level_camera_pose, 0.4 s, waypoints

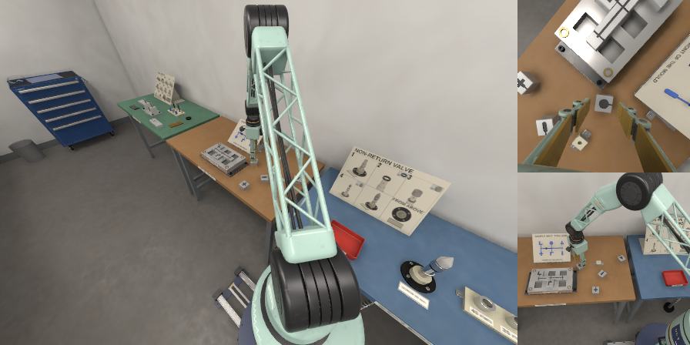R -32 741 961, 0 100 0, 14 0 99, 68. Camera 819, 0 69 73, 100 0 0
R492685490500600500514500599068

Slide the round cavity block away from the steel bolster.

R492692490500600500514500599068
